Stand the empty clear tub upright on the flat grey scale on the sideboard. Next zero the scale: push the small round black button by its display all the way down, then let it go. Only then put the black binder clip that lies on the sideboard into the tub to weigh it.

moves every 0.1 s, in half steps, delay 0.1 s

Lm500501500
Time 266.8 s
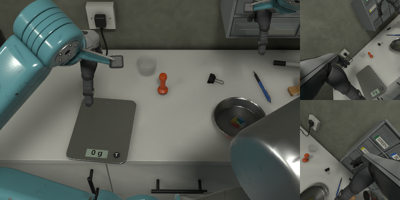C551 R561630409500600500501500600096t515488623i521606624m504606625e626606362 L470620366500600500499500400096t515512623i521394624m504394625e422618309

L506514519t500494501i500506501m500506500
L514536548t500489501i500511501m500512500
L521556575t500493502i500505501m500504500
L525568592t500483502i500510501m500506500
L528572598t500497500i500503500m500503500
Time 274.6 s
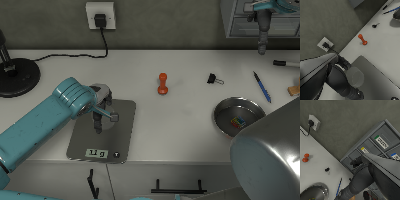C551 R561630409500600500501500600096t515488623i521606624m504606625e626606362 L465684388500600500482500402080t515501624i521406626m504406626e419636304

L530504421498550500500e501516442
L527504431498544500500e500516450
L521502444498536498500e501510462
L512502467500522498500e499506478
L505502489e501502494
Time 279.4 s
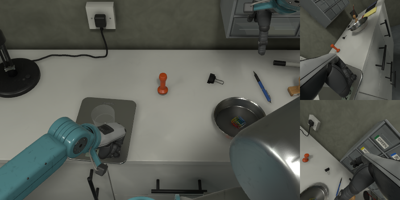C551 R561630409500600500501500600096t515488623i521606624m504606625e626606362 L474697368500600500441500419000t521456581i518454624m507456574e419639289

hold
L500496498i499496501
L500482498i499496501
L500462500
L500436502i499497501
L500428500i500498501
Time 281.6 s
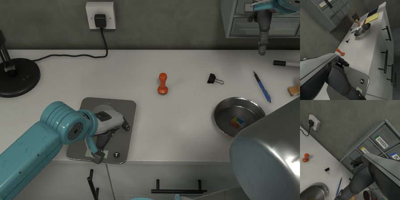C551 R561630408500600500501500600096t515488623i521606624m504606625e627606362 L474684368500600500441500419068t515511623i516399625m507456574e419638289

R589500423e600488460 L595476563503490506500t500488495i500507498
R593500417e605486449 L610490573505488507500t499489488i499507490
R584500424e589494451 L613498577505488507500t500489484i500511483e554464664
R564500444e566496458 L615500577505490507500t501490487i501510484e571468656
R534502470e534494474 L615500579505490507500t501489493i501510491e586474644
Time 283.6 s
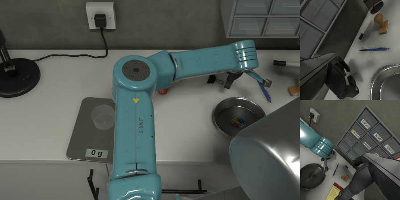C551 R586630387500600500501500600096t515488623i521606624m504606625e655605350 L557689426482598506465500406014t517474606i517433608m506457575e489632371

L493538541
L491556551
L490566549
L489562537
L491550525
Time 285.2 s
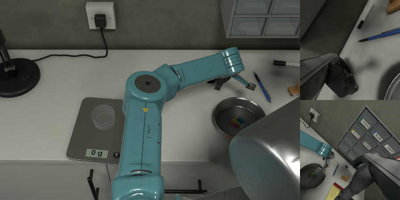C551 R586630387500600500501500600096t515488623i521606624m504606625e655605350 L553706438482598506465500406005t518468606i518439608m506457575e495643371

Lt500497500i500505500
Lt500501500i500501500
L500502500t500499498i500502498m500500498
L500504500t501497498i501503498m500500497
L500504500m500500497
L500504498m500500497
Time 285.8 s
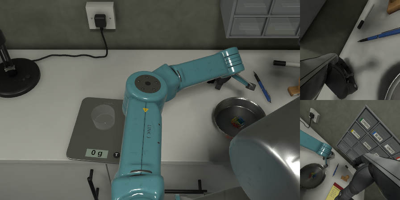C551 R586630387500600500501500600096t515488623i521606624m504606625e655605350 L553706438482598507465500406003t518467606i519442608m506457572e495643371

Lt500497499m500500497
Li500504498m500500497
Lm500500497
hold
Lm500500497
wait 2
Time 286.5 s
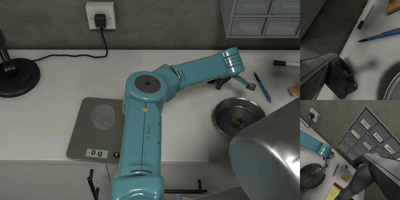C551 R586630387500600500501500600096t515488623i521606624m504606625e655605350 L553706438482598507465500406003t518467606i518442608m506456566e494643371

L500496500m500499499
L500484498
L504462488
L507444475
L510430453
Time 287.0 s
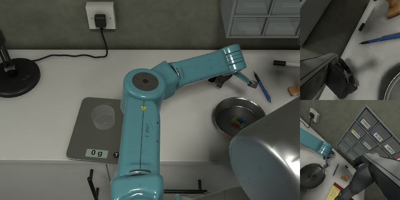C551 R586630387500600500501500600096t515488623i521606624m504606625e655605350 L554701437482598507465500406003t518467607i518442608m506456565e493642371

L506424434
L486426422497498490500e434454494
L460436416493496479500e401462483
L438444417489494472500
L425452422490494468500
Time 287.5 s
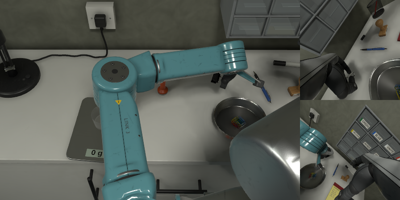C551 R586630387500600500501500600096t515488623i521606624m504606625e655605350 L550683418492600505467502406003t518467607i518442608m506456565e479631369

L409464438488494466500
L393478456488494464500
L382488473488494466500e368520411
L379496483488494466500e380518398
L379498486488494468500e401518395
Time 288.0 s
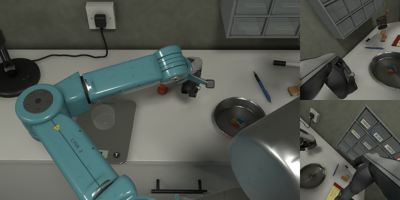C551 R586630387500600500501500600096t515488623i521606624m504606625e655605350 L526676405522598497473503404003t518467607i518442608m506456565e445633353

L379498486490494468500e414516388
L379498486492494469500
L379500486490494468500
L379500486490494468500
L381502485490494466500
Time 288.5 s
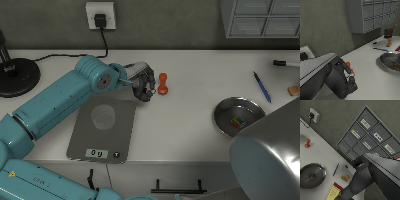C551 R586630387500600500501500600096t515488623i521606624m504606625e655605350 L495675401549587491479502402003t518467607i518442608m506456565e425637325

L387508484492494467500
L398514481492494469500
L418522479493496475500
L442526480494498483500
L469518488497500492500
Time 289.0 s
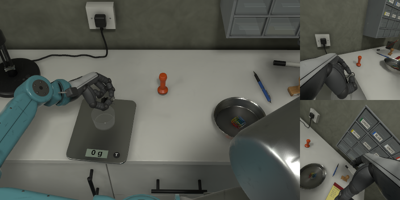C551 R586630387500600500501500600096t515488623i521606624m504606625e655605350 L470678396570570489484501401003t518467607i518442608m506456565e420638307

hold
hold
hold
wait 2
L502500500
hold
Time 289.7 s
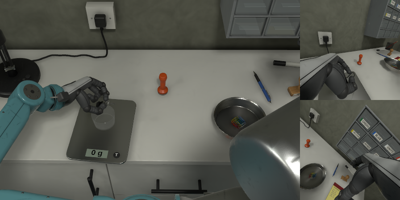C551 R586630387500600500501500600096t515488623i521606624m504606625e654605350 L468680395572569489484500401003t518467607i518442608m506456565e420638306

hold
hold
L500522500
L500542500
L498550500
L498544500
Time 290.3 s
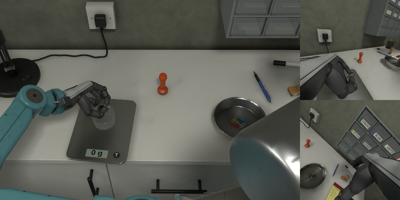C551 R586630387500600500501500600096t515488623i521606624m504606625e655605350 L468685395572569489484500401003t518467607i518442608m506456565e420639307

L500528498
L500512498
L500502500500498500500
hold
hold
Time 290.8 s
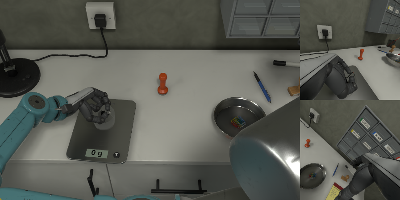C551 R586630387500600500501500600096t515488623i521606624m504606625e655605350 L468690395572569489485500401003t518467607i518442608m506456565e420640307

L500502500
L500504500
L500508500
L500510500
L500510500
L500510500
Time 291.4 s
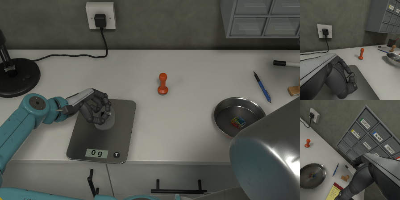C551 R586630387500600500501500600096t515488623i521606624m504606625e655605350 L468691395572569489485500401003t518467607i518442608m506456565e420640308

L500510500t499497498i501504499
L500500500
hold
hold
hold
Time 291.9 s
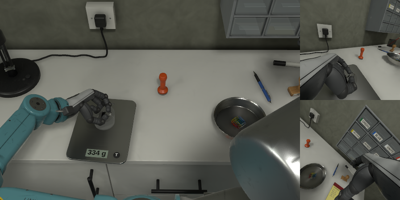C551 R586630387500600500501500600096t515488623i521606624m504606625e655605350 L468692395572569489485500401003t517467607i519442608m506456565e420640308

hold
hold
Lt500498498i500503498
L500500500t500499499i500501499
Lt500501500i500499500
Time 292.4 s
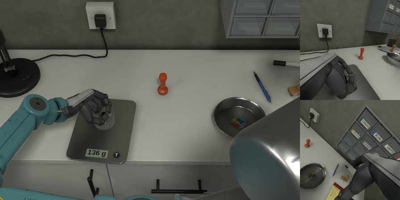C551 R586630387500600500501500600096t515488623i521606624m504606625e655605350 L468692395572569489485500401003t517467607i519442609m506456565e420640308

L500498500t500502500i500499500
Lt500503501i500498500
Lt500503500i500497500
Lt500504501i499494500m500501503
Lt500502500m500501505
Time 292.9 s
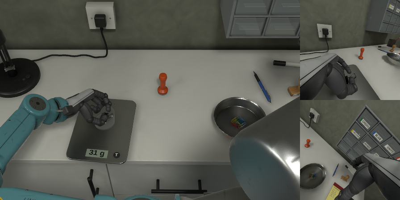C551 R586630387500600500501500600096t515488623i521606624m504606625e655605350 L468692395572569489485500401007t517470607i518440608m506456565e420640308

Lm500500506
Li500499499m500500506
hold
hold
L500498500m500500502
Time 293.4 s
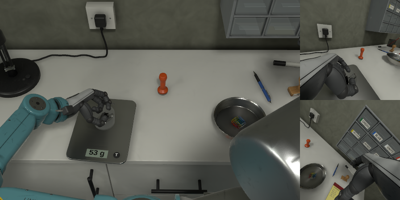C551 R586630387500600500501500600096t515488623i521606624m504606625e655605350 L468692395572569489485500401011t517472607i518435608m506457573e420640308

L500480500m500500502
L500456498t500502499i499498500
L495440491501500508500t500508500i499492500
L488438484502500516500t498512501i498487500
L481444475504502531500t497514508i498484509m500500499
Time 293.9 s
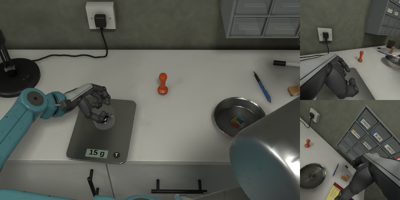C551 R586630387500600500501500600096t515488623i521606624m504606625e655605350 L468684394571570489485500401015t517474606i517432608m506457575e420639305

L480454469507502543500t498514514i499484517
L476458465508500549500t499516515i500489515
L475460462508500551500t503511510
L473462462508500551500t502505504i500496502
L473462462510500552500t502501501
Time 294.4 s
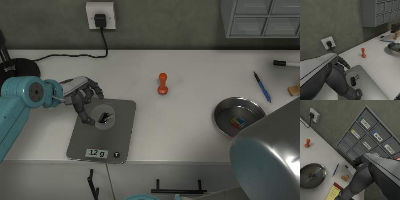C551 R586630387500600500501500600096t515488623i521606624m504606625e655605350 L461673386540591493485500401049t515498624i515410625m506457574e419634296

L473464462508500551500t500501500
L476466465506500547500t498502500
L485478478504500531500
hold
hold
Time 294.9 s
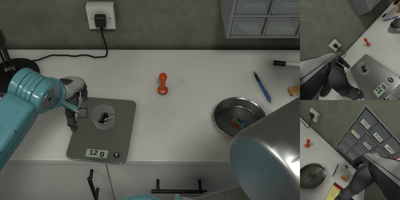C551 R586630387500600500501500600096t515488623i521606624m504606625e654605350 L453664378501600500486500401053t515500625i515406626m506457574e419631289

hold
hold
hold
hold
hold
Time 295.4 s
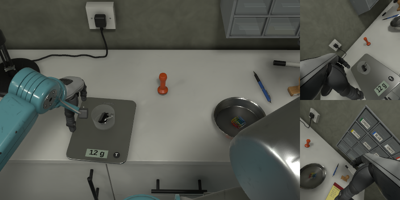C551 R586630387500600500501500600096t515488623i521606624m504606625e654605350 L453664378500600500485500401054t515500625i515406626m506457574e419631289

hold
hold
hold
hold
hold
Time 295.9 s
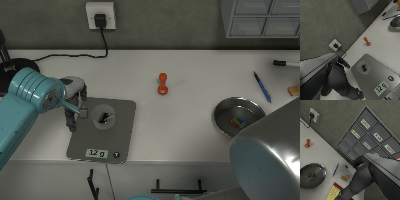C551 R586630387500600500501500600096t515488623i521606624m504606625e655605350 L453664378500600500485500401054t515500625i515406626m506457574e419631289

done
